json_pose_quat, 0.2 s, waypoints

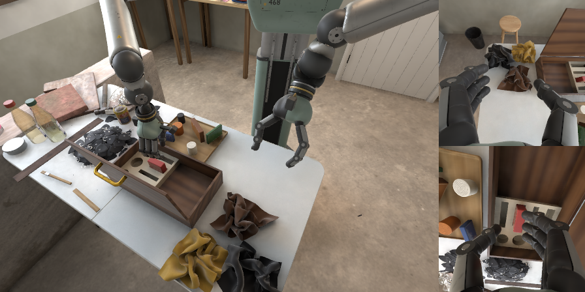R 503 -386 126, 1 0 -100, 100 -7 1, 37, tips 0 -28 145, 23 26 147, 0 26 147, -23 26 146. L 582 -3 279, 66 -27 -70, -37 -93 0, 79, tips 0 49 145, 23 -48 146, 0 -47 147, -23 -48 146. Base. Camera 978 -32 729, -65 -18 -74, -22 97 -4
{"right": {"position": [0.503, -0.386, 0.126], "rotation": [0.003, 0.731, 0.682, 0.003], "gripper": 0.037, "thumb": [0.000, -0.028, 0.145], "index": [0.023, 0.026, 0.147], "middle": [0.000, 0.026, 0.147], "ring": [-0.023, 0.026, 0.146]}, "left": {"position": [0.582, -0.003, 0.279], "rotation": [0.075, 0.906, -0.176, 0.379], "gripper": 0.079, "thumb": [0.000, 0.049, 0.145], "index": [0.023, -0.048, 0.146], "middle": [0.000, -0.047, 0.147], "ring": [-0.023, -0.048, 0.146]}, "base": [0.000, 0.000, 0.000]}

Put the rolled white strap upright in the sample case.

{"right": {"position": [0.489, -0.371, 0.133], "rotation": [0.002, 0.682, 0.732, 0.003], "gripper": 0.036, "index": [0.023, 0.027, 0.147]}, "left": {"index": [0.023, -0.047, 0.147], "middle": [0.000, -0.048, 0.147]}}
